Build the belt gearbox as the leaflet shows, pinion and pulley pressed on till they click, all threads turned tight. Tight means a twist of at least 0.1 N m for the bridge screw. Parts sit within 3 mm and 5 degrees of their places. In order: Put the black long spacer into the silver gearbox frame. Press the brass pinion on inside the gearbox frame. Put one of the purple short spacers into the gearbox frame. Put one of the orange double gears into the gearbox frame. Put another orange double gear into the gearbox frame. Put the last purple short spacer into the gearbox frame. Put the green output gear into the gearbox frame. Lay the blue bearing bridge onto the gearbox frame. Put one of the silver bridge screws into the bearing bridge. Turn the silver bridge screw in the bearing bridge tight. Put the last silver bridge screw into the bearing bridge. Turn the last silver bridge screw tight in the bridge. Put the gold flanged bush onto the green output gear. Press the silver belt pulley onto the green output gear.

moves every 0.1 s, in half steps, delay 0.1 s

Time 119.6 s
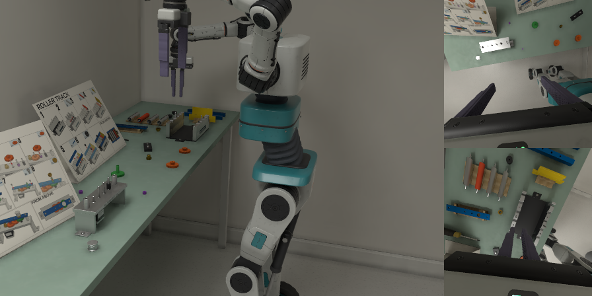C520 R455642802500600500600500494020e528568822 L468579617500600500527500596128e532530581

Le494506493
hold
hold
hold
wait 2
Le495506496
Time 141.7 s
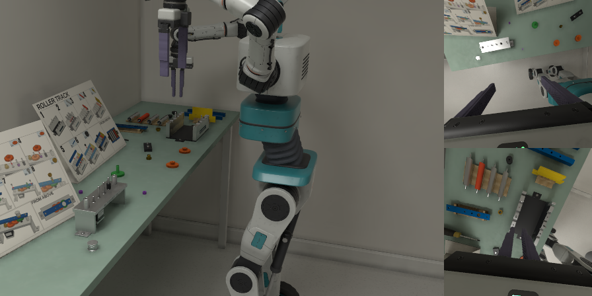C520 R455642802500600500600500494020e528568822 L468579618500600500527500596128e528534577

Le522474521
Le525472525
hold
hold
hold
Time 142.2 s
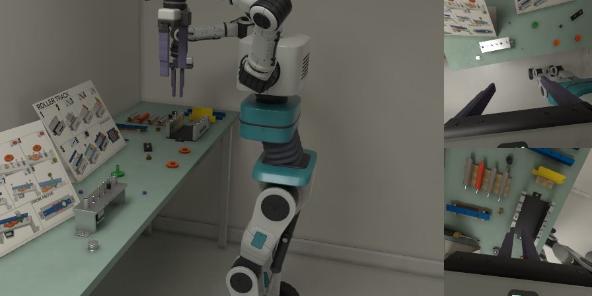C520 R455642802500600500600500494020e528568822 L469579618500600500527500596128e532530581

hold
hold
Le496506494
hold
hold
hold
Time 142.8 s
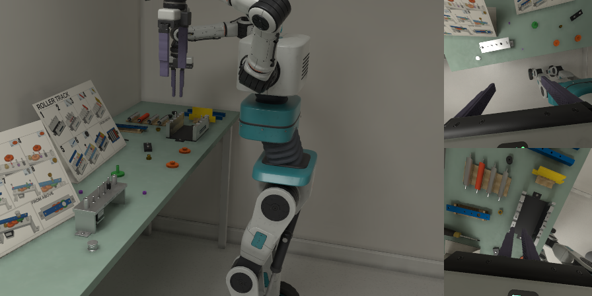C520 R455642802500600500600500494020e528568822 L468579618500600500527500596128e531530580

hold
hold
Le492508493
hold
hold
hold
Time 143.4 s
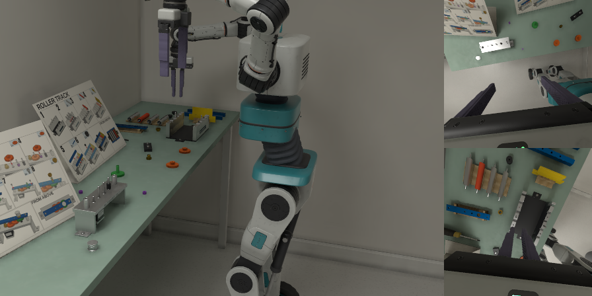C520 R455642802500600500600500494020e528568822 L469579618500600500527500596128e530531580

hold
hold
Le492508493
hold
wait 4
Le493508495
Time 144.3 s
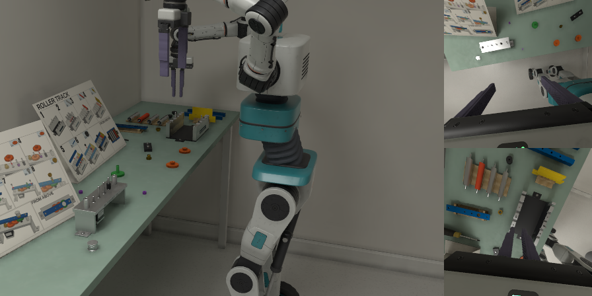C520 R455642802500600500600500494020e527568822 L468579618500600500527500596128e529532579

hold
hold
hold
hold
hold
Le495506496
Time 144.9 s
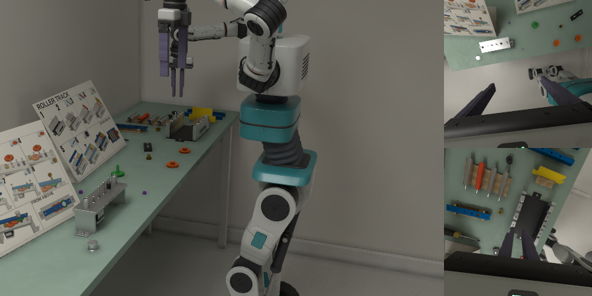C520 R455642802500600500600500494020e528568822 L469579618500600500527500596128e528533578

hold
hold
hold
hold
Le514482514
Le527468525
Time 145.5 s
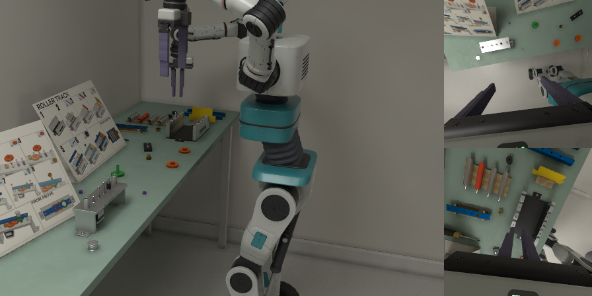C520 R455642802500600500600500494020e528568822 L468579618500600500527500596128e528534577

Le524474522
hold
hold
hold
hold
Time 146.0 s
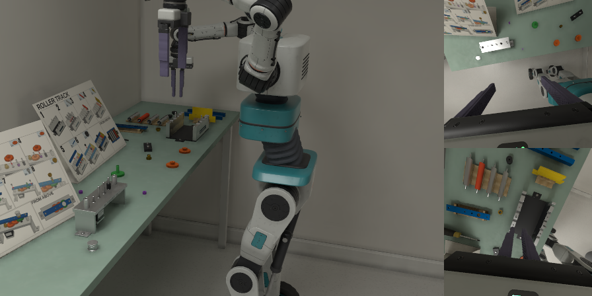C520 R455642802500600500600500494020e527568822 L468579617500600500527500596128e532529581

Le494506493
hold
hold
hold
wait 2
Le494508493
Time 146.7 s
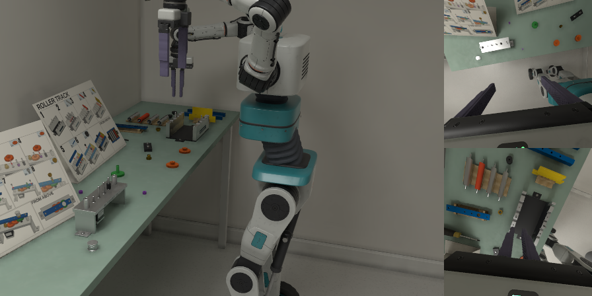C520 R455642802500600500600500494020e527568822 L468579618500600500527500596128e531530581

hold
hold
hold
hold
Le494506493
hold
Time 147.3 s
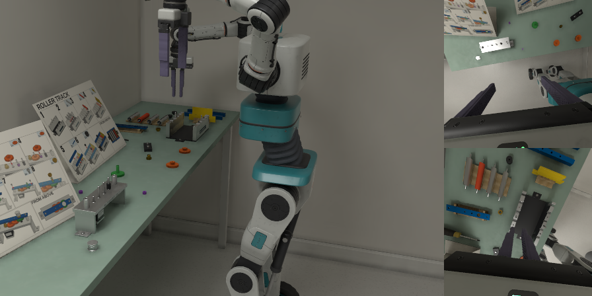C520 R455642802500600500600500494020e527568822 L469579618500600500527500596128e530531580

Le493508495
hold
hold
hold
hold
hold
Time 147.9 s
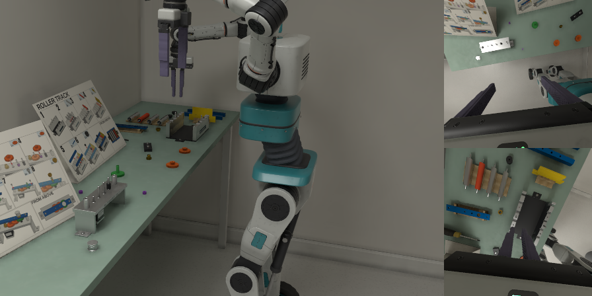C520 R455642802500600500600500494020e528568822 L468579618500600500527500596128e529533579

hold
Le494506493
hold
hold
hold
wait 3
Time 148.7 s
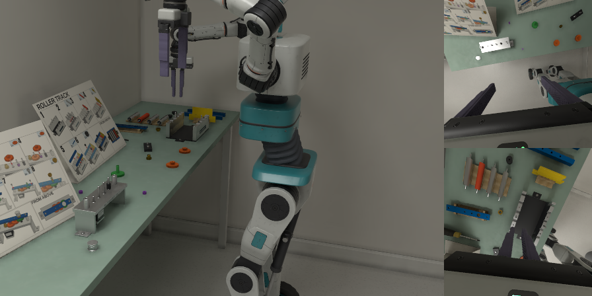C520 R455642802500600500600500494020e527568822 L469579618500600500527500596128e528533578

Le495506496
hold
hold
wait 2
Le514484514
Le527470525
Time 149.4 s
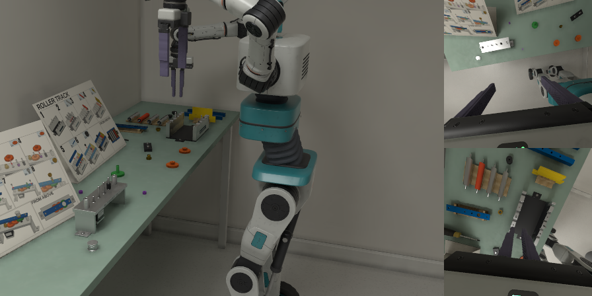C520 R455642802500600500600500494020e527568822 L468579618500600500527500596128e528534577

Le523472524
hold
hold
hold
hold
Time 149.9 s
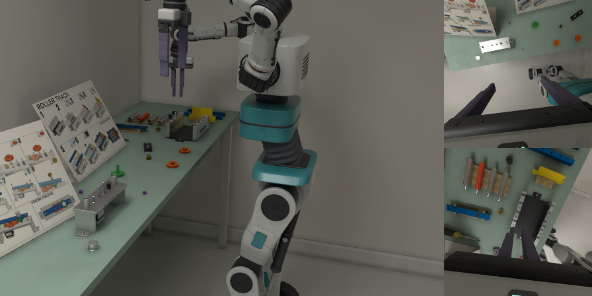C520 R455642802500600500600500494020e527568822 L468579617500600500527500596128e532529581

Le496506494
hold
hold
hold
Le494508493
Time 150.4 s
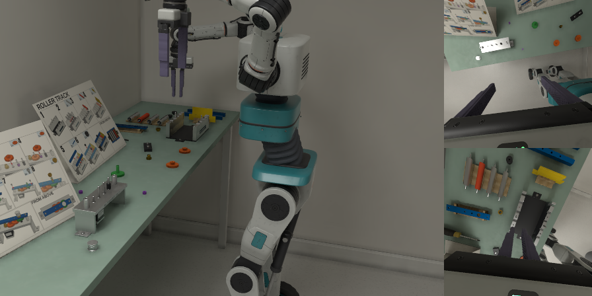C520 R455642802500600500600500494020e527568822 L468579617500600500527500596128e531530581

hold
hold
hold
hold
Le494508493
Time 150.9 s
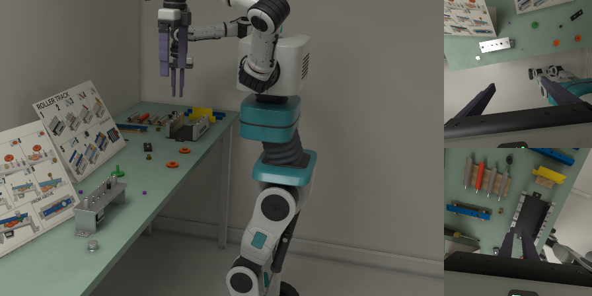C520 R455642802500600500600500494020e527568822 L469579618500600500527500596128e531531580

hold
hold
Le495504496
hold
hold
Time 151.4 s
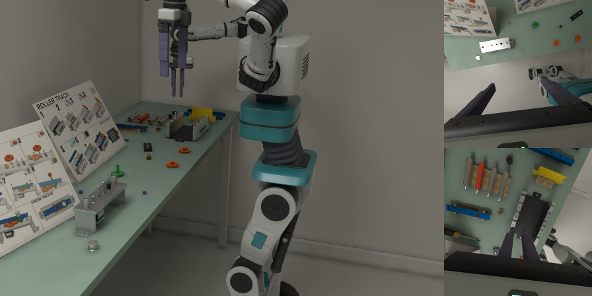C520 R455642802500600500600500494020e527568822 L468578618500600500527500596128e529532579

hold
hold
Le495506496
hold
hold
hold
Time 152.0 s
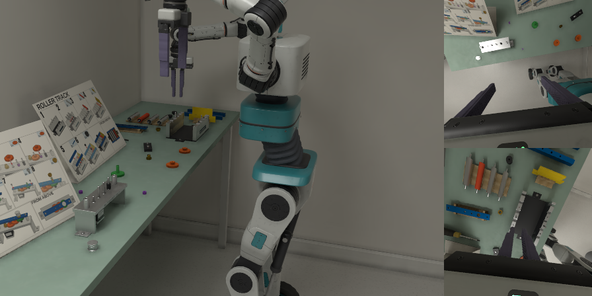C520 R455643802500600500600500494020e528568822 L469579617500600500527500596128e529533578

hold
hold
Le493506495
hold
hold
hold
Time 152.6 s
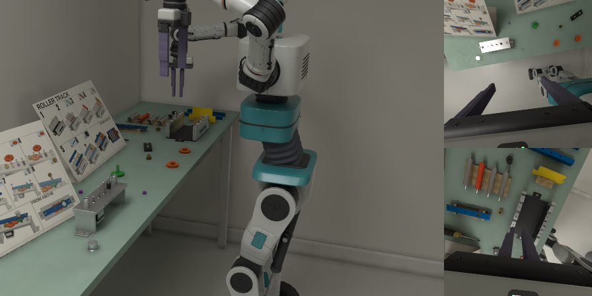C520 R455642802500600500600500494020e528568822 L468579618500600500527500596128e528534577

hold
Le506492507
Le519478518
Le525472525
Le519480518
hold
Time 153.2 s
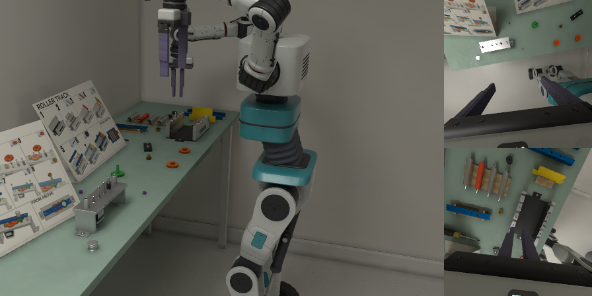C520 R455643802500600500600500494020e527568822 L469579618500600500527500596128e531530581

hold
hold
hold
Le495506496
hold
hold
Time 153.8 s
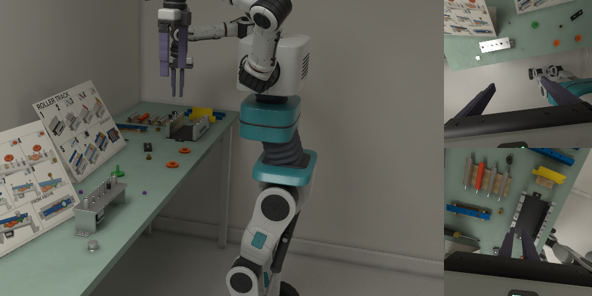C520 R455643802500600500600500494020e528568822 L469579618500600500527500596128e532530581

hold
hold
Le494506493
hold
Le494506493
hold
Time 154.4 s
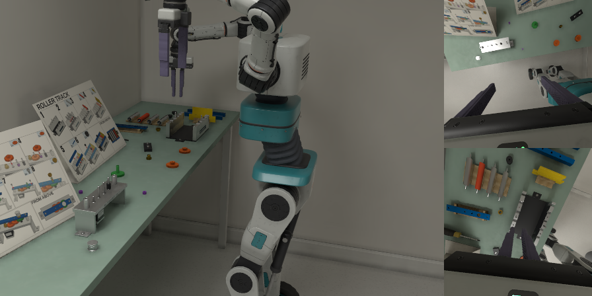C520 R455642802500600500600500494020e528568822 L468579618500600500527500596128e531531580

hold
hold
hold
Le493506495
hold
hold
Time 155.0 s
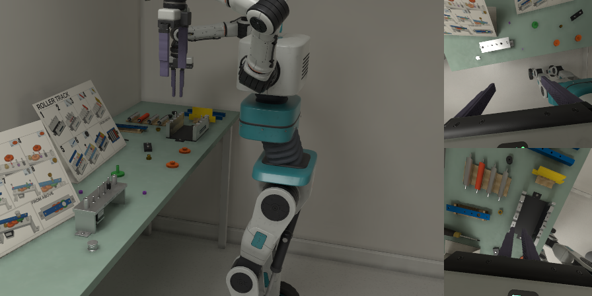C520 R455642802500600500600500494020e527568822 L469579618500600500527500596128e530532579

hold
hold
Le495506496
hold
hold
hold
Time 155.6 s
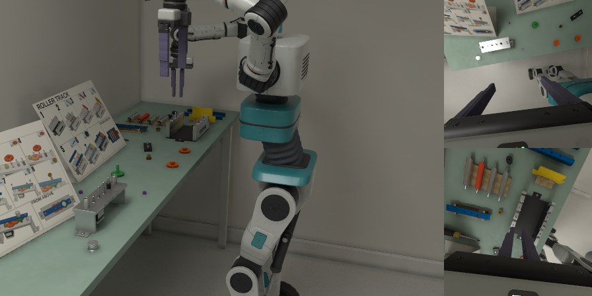C520 R455642802500600500600500494020e528568822 L468579618500600500527500596128e529533578

hold
Le493506495
hold
hold
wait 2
Le516482515
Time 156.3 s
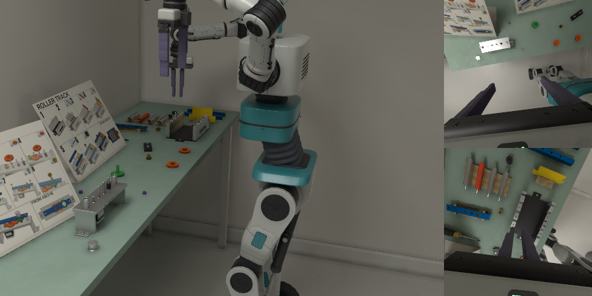C520 R455642802500600500600500494020e527568822 L469579618500600500527500596128e528534578

Le527470525
Le520476521
hold
hold
hold
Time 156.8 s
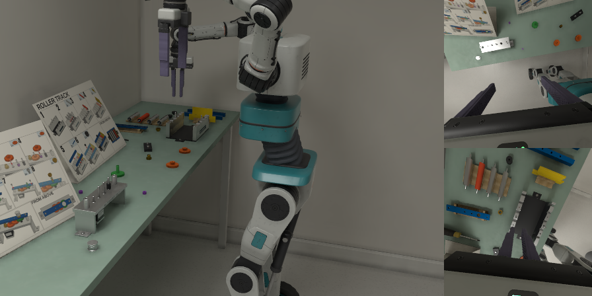C520 R455642802500600500600500494020e527568822 L469578618500600500527500596128e532529581

hold
Le495506496
hold
hold
hold
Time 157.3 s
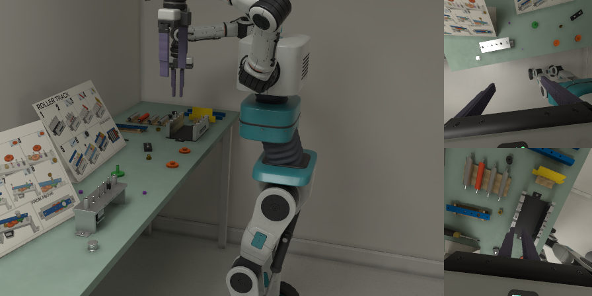C520 R455643802500600500600500494020e528568822 L468579618500600500527500596128e531530581

hold
Le496506494
hold
Le492508493
hold
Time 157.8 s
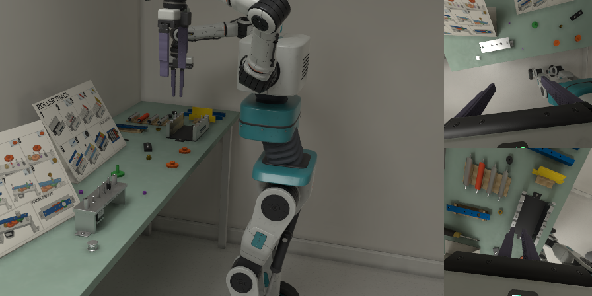C520 R455642802500600500600500494020e528568822 L469579617500600500527500596128e531531580

hold
hold
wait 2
Le494508493
hold
hold
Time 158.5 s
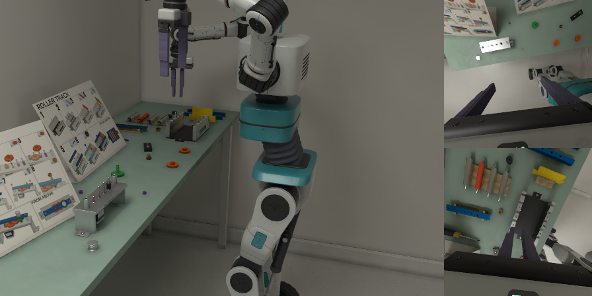C520 R455642802500600500600500494020e527568822 L468579618500600500527500596128e530532579

hold
hold
hold
Le493506495
hold
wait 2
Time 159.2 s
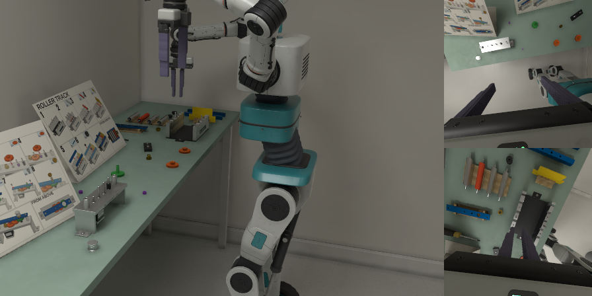C520 R455642802500600500600500494020e528568822 L469579618500600500527500596128e528533578

hold
hold
Le493506495
hold
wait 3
Le505494504
